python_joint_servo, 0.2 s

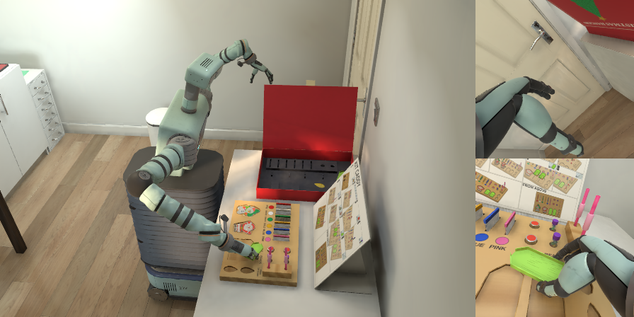R joints 105 131 -125 109 138 -20 0, 405 -532 36, 19 42 -89, 92 -40 1, 25, tips 13 15 105, 13 69 105, 5 37 56. L joints -23 83 76 124 131 -110 61, 360 432 247, 0 0 -100, -100 0 0, 81, tips 13 11 103, 18 -89 104, 4 -89 105. Torso joints 146. Base. Camera 558 -1606 1266, -13 80 -59, 99 13 -4
right.servo_j([1.837, 2.279, -2.181, 1.896, 2.412, -0.350, 0.005])
right.gripper.move(0.025)
right.move_thumb(0.013, 0.015, 0.105)
right.move_index(0.013, 0.069, 0.105)
right.move_middle(0.005, 0.037, 0.056)
left.servo_j([-0.398, 1.456, 1.334, 2.172, 2.287, -1.925, 1.061])
left.gripper.move(0.081)
left.move_thumb(0.013, 0.011, 0.103)
left.move_index(0.018, -0.089, 0.104)
left.move_middle(0.004, -0.089, 0.105)
torso.move(0.146)
base.move(0.000, 0.000, 0.000)

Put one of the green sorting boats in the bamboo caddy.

right.servo_j([1.836, 2.272, -2.183, 1.892, 2.416, -0.355, 0.010])
right.gripper.move(0.027)
right.move_thumb(0.013, 0.014, 0.105)
right.move_middle(0.005, 0.037, 0.057)
left.servo_j([-0.398, 1.457, 1.333, 2.172, 2.287, -1.924, 1.061])
left.move_index(0.017, -0.090, 0.104)
